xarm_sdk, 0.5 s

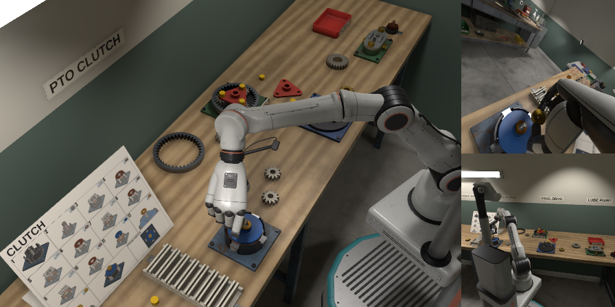R 311 631 109, -3 2 -100, -71 71 4, 17, tips 24 39 154, 25 91 156, 9 64 89, -15 60 80, -31 59 73. Base. Camera -320 1146 1275, 54 -42 -73, -62 -79 0
arm.set_servo_cartesian([310.7, 630.9, 108.7, 177.9, -0.6, -134.9])
arm.set_gripper_position(104)
arm.move_thumb(23.7, 39.4, 153.8)
arm.move_index(24.5, 91.2, 155.8)
arm.move_middle(9.2, 63.5, 88.8)
arm.move_ring(-14.7, 60.3, 80.1)
arm.move_little(-31.1, 59.2, 72.8)
base.move(0.0, 0.0, 0.0)

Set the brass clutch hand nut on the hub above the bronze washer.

arm.set_servo_cartesian([314.0, 601.7, 103.0, 178.1, -0.8, -134.9])
arm.set_gripper_position(7)
arm.move_thumb(25.0, 52.7, 149.2)
arm.move_index(26.4, 78.7, 150.3)
arm.move_middle(9.2, 63.6, 88.8)
arm.move_ring(-14.9, 60.8, 79.8)
arm.move_little(-30.3, 58.7, 73.2)
base.move(-0.1, 0.0, 0.0)
